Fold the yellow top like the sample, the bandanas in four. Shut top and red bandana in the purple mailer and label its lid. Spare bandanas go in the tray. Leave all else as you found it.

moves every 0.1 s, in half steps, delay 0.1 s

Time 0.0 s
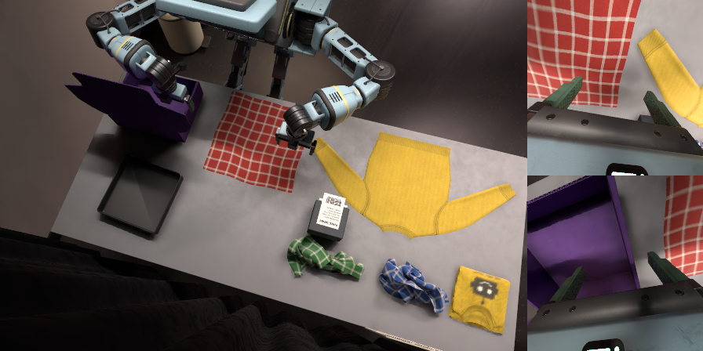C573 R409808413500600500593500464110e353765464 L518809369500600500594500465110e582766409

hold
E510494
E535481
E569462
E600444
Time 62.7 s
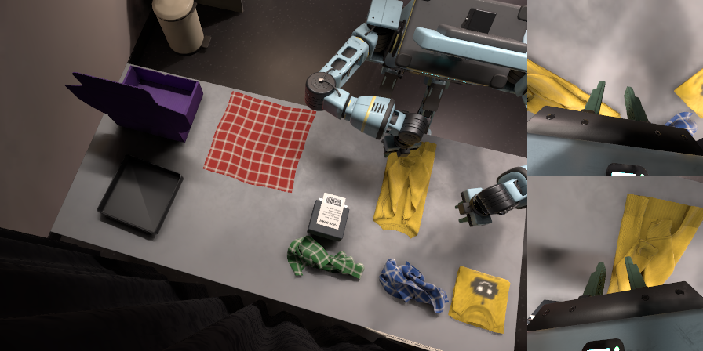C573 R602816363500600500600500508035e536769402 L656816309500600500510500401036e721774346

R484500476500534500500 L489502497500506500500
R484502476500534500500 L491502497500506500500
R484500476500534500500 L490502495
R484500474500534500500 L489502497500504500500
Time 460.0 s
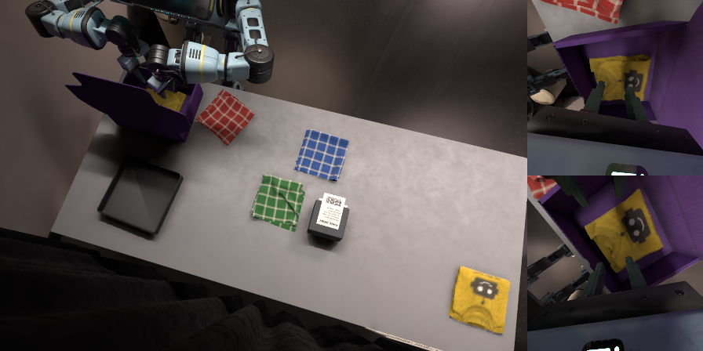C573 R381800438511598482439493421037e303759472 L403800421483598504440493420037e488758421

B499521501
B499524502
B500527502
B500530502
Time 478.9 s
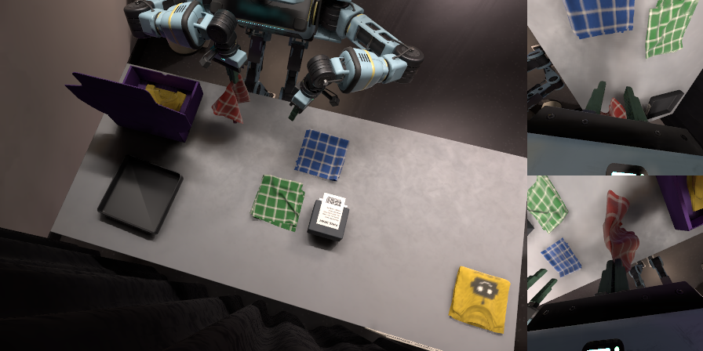C573 R468772416506598480418516556002e395742455 L519787390468593483444467424034e603761421

B486528500
B488524500
L498500499 B490519499
B494511500
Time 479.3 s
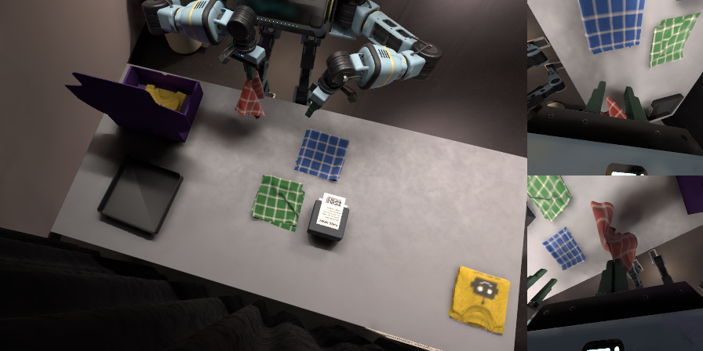C573 R481772418505598480418516556002e409742458 L532787392468593483444467424034e617761424

R498500501
hold
hold
hold
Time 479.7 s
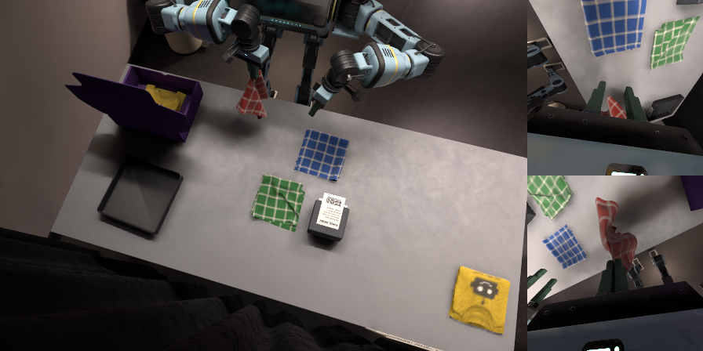C573 R482773419506598480419516556002e412742459 L533787393468593483444467424034e620761424

hold
hold
hold
hold
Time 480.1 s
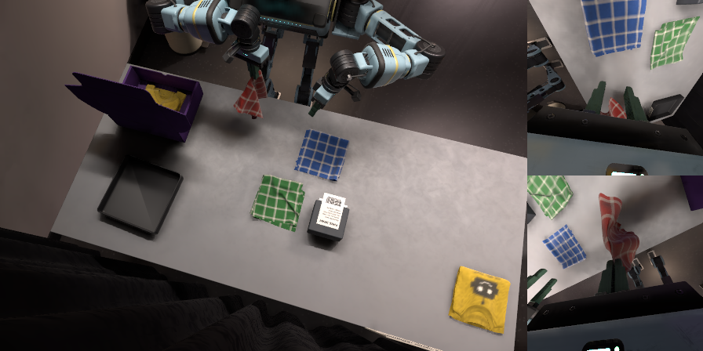C573 R483772419505598480418516556002e412742459 L534787393468593483444467424034e620761424

hold
hold
hold
hold
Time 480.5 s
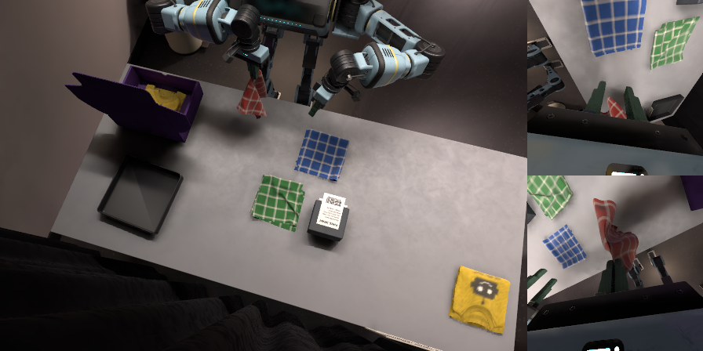C573 R483772419505598480418516556002e412742459 L534787393468593483444467424034e620761424

hold
hold
hold
hold
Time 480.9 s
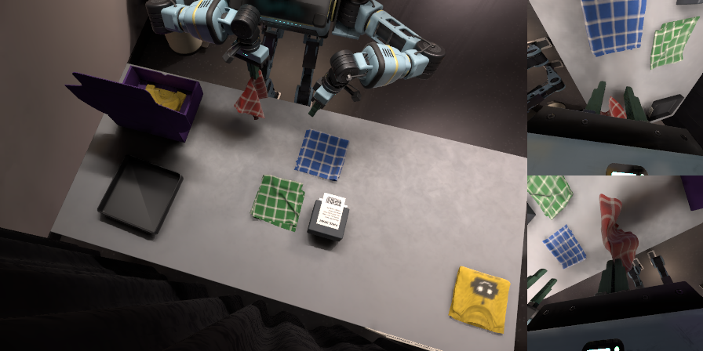C573 R483772419505598480418516556002e412742459 L534787393468593483444467424034e620761424

hold
hold
hold
hold
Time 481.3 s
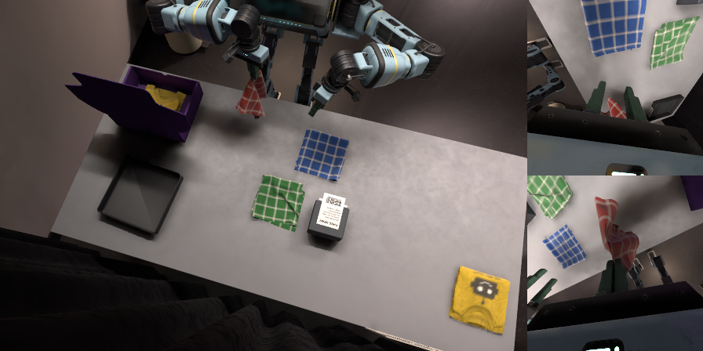C573 R483772419505598480418516556002e412742459 L534787393468593483444467424034e620761424

hold
hold
hold
hold
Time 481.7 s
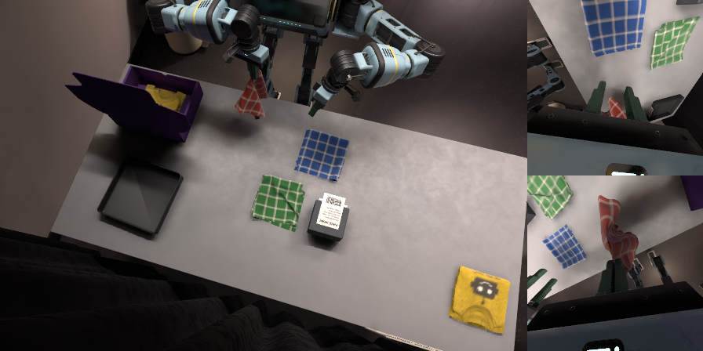C573 R483772419505598480418516556002e412742459 L534787393468593483444467424034e620761424

hold
hold
hold
hold
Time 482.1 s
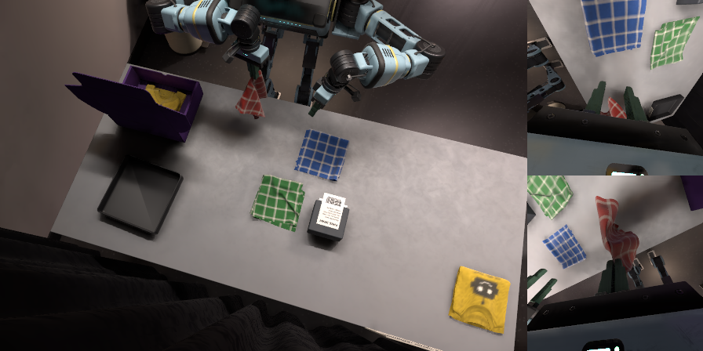C573 R483772419505598480418516556002e412742459 L534787393468593483444467424034e620761424

hold
hold
hold
hold
hold
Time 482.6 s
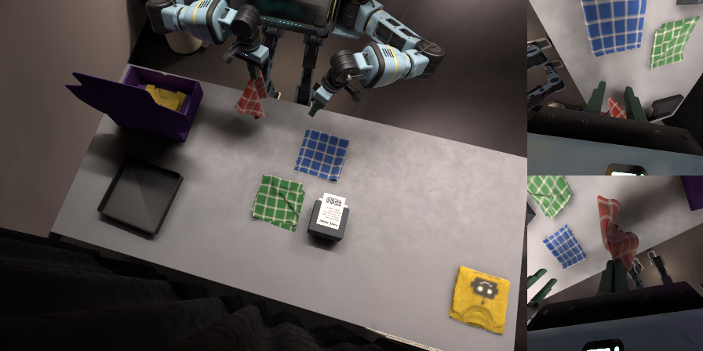C573 R483772419505598480418516556002e412742459 L534787393468593483444467424034e620761424

hold
R499500496 L498500501501496502500
R498500492500502500500 L496500501502492506500
R494500487 L493500504504490507500
R493498483499502498500 L491502505505486509500
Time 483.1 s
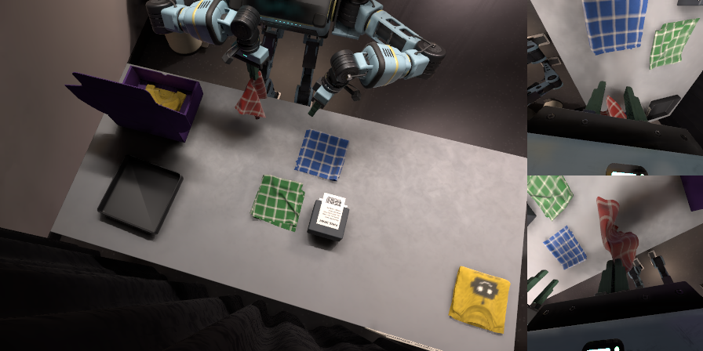C573 R482772418505598480419516556002e412742458 L533787393466593482448466422034e620761424

R492498479499504498500 L487502506506480513500
R491500475499506498500 L486504508506478515500
R493500473499506498500 L482506509507476517500
R492498471499504498500 L480506510507476517500
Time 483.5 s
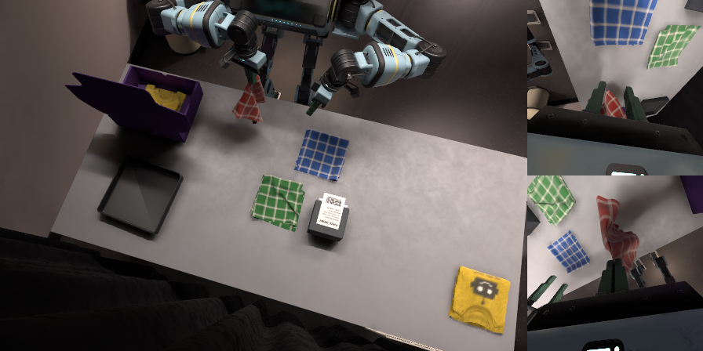C573 R481772413506598480421517559002e413743458 L530787395460590481463465414034e622763425

R490498472499504498500 L480508510507476517500
R491498474499506498500 L480508510507476517500
R491498474499506498500 L478508512509476516500
R490498472499504498500 L477510513509476516500
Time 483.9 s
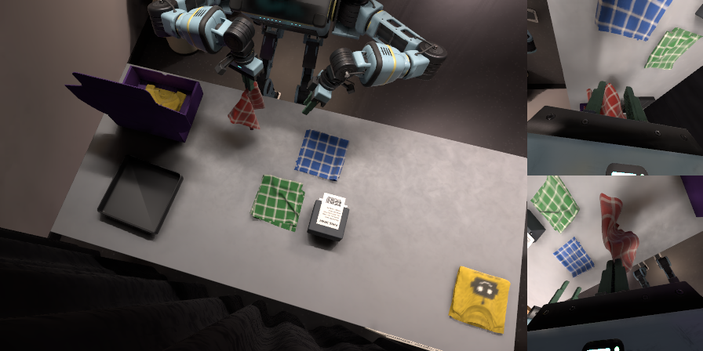C573 R479772407507598480423518562002e413744457 L526789397453585477484467407034e623765426

R490498472499504498500 L475512513507478519500
R490498472499506498500 L475512513507480519497e505506503
R491498474499506498500 L475514513510480520500e505506503
R491500474499504498500 L473516514510482522500
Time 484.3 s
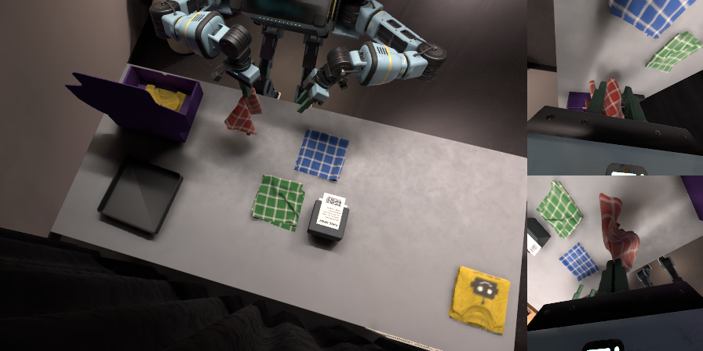C573 R476771401507598480426519565002e415745456 L520791400446580474504472404031e623766426

R490500472499504498500 L471520514510482522500
R490498472499506498500 L469522515510482522500
R491498474499506498500 L465524516510482522500
R491498474499504498500 L465526516510482522500
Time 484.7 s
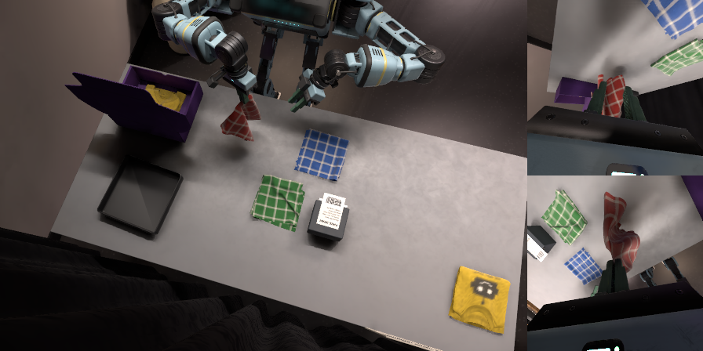C573 R474771395508598480429520567002e417745455 L514796403437572472522481404031e624769425

R491498474499504498500 L465530518510484522500
R491500474499506498500 L465530518510484522500
R494500477 L467526517510486520500
R493498481499504498500 L473520514509488516500
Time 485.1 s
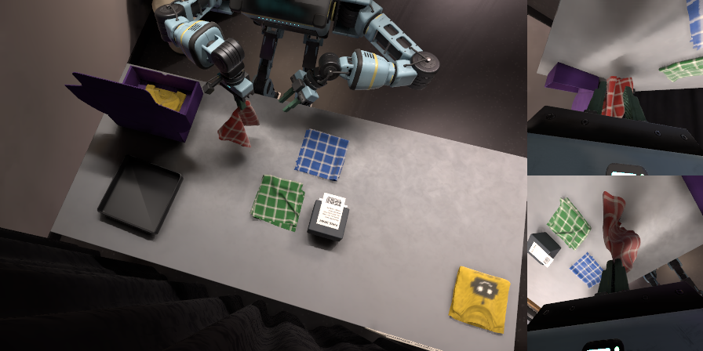C573 R472771390509598480431520570002e419746454 L506802406429563469535493407031e621775423

R494498485 L480516512505490511500
R497500488 L486512508504494507500
L493506504504498505500e496500499
hold
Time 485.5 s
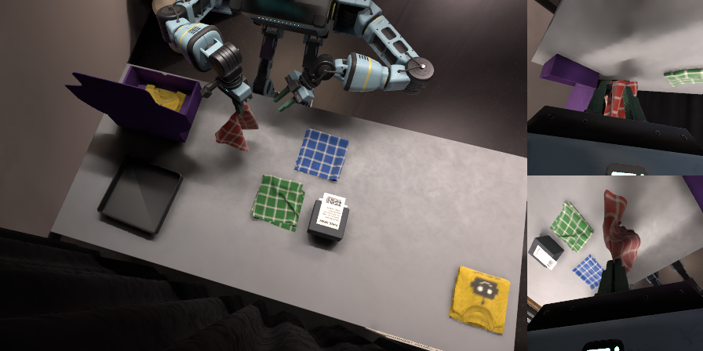C573 R471771387509597480432521570002e420746453 L502805409427559467541500409031e619780421

L500500500498500501500
hold
hold
R500498500
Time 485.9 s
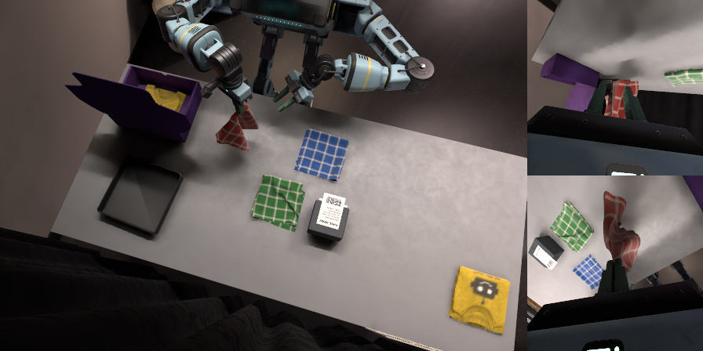C573 R471771387509597479432521570002e420746453 L502805409426559467541500409031e619779421

hold
hold
hold
hold
hold
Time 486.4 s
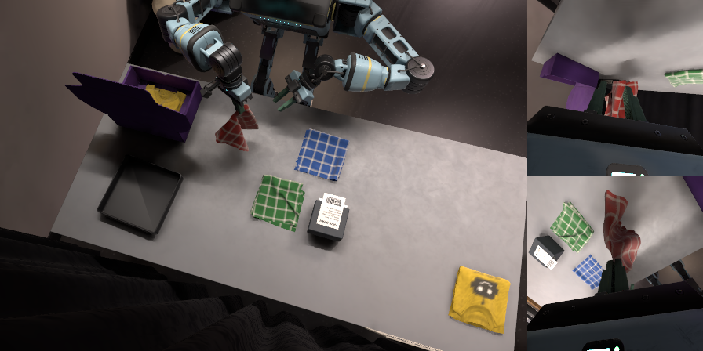C573 R471771387509597479432521570002e420746453 L502805409426559467541500409031e619779421

hold
hold
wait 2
L502500493501504502500
L505500486499508504500
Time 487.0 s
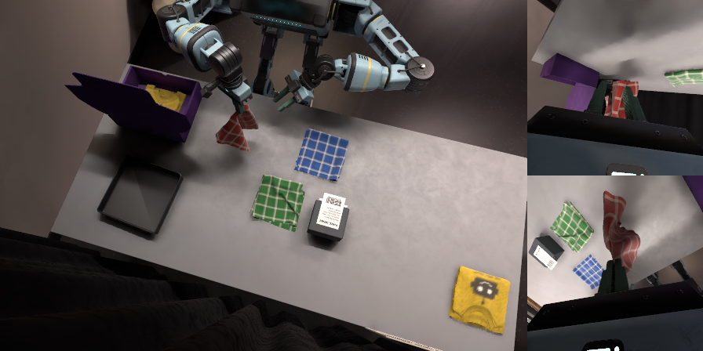C573 R471771387509597479432521570002e420746453 L502805409426559467541500409031e619779421

L504500478498512507500
L503500472499518511504
L499500467497522513500
L497500466495524514500
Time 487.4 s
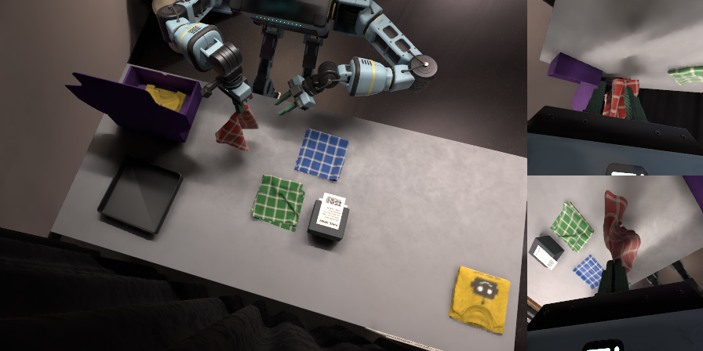C573 R471771387509597479432521570002e420746453 L503806404421555474532501405035e623780424

L495500466496524516500
L493500467496524516503
L490500470496524516500
L486500471498524515500
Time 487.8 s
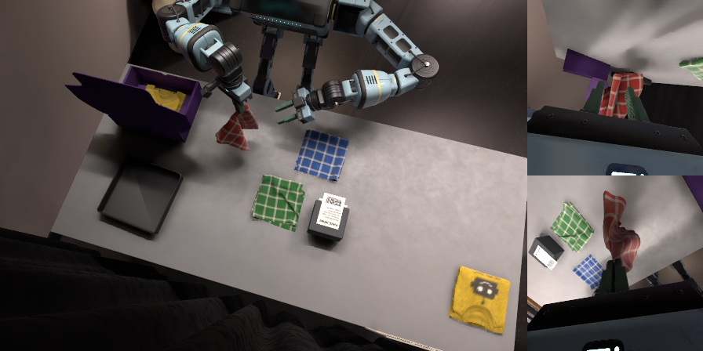C573 R471771387509597479432521570002e420746453 L502806397412545487515501401038e624782425

L477508475498524515500
L468514482498522515500
L461516488500520515500
L462516492501516512500e456542483
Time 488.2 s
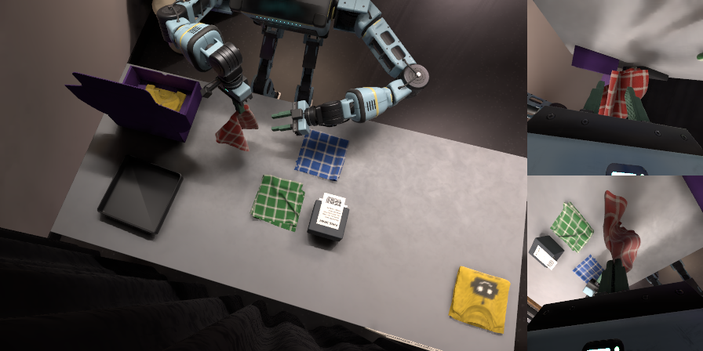C573 R471771387509597479432521570002e420746453 L497807391406535502498500400038e618792422

L469516494501512510500e463532487
L478512496500508506500
L489506499499504504500
L496500499
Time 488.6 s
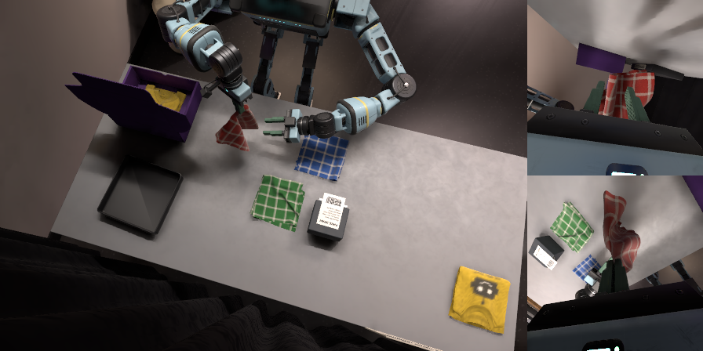C573 R471771387509597479432521571002e420746453 L490811390405528512488501401038e610800419

R500500500 L500500500500500500500
hold
hold
L498500501500504500500
L496500499500508500500
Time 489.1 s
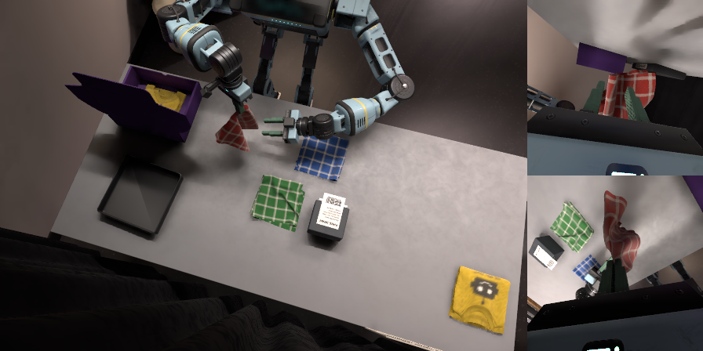C573 R471771387509597479432521570002e420746453 L490811390405528512487500401038e609801419

L494500500500512500500
L492500500500516500500
L490502503500518500500
L488504503500520500500
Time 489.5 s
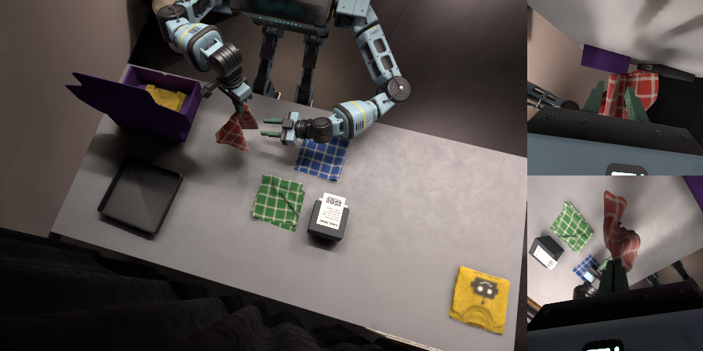C573 R471771387509597479432521571002e420746453 L488811390406528521479500402038e605802418

L487502504500520500500
L485504504500516500500
L483504507500512500500
L484504509500510500500
